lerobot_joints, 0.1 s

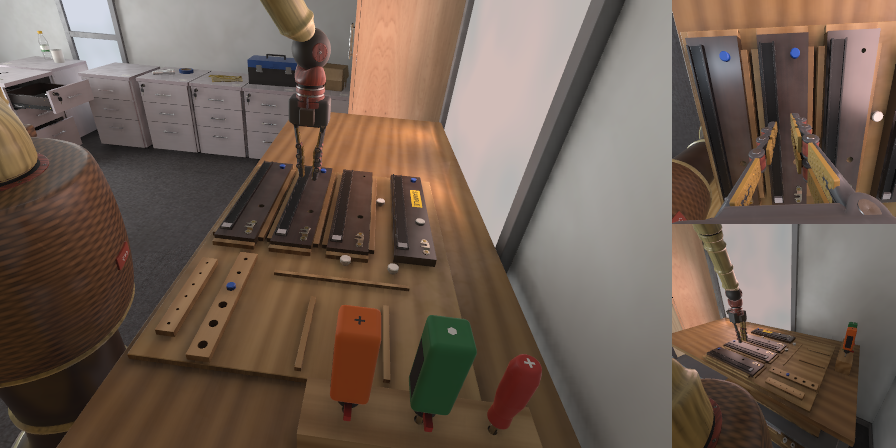R joints -21 27 30 86 1 37 126, 594 216 92, 0 1 -100, 96 -28 0, 22. Torso joints 278. Base. Camera 494 -615 487, 18 81 -55, 98 -17 6
{"j1.pos": -20.8, "j2.pos": 27.2, "j3.pos": 29.6, "j4.pos": 85.8, "j5.pos": 0.5, "j6.pos": 36.8, "j7.pos": 126.5, "grip.pos": 17, "t1.pos": 278.4, "forward.pos": 0.0, "left.pos": 0.0, "turn_left.pos": 0.0}

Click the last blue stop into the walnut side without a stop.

{"j1.pos": -16.8, "j2.pos": 22.4, "j3.pos": 32.0, "j4.pos": 91.8, "j5.pos": 0.1, "j6.pos": 33.7, "j7.pos": 122.8, "grip.pos": 17, "t1.pos": 278.5, "forward.pos": 0.0, "left.pos": 0.1, "turn_left.pos": 0.0}
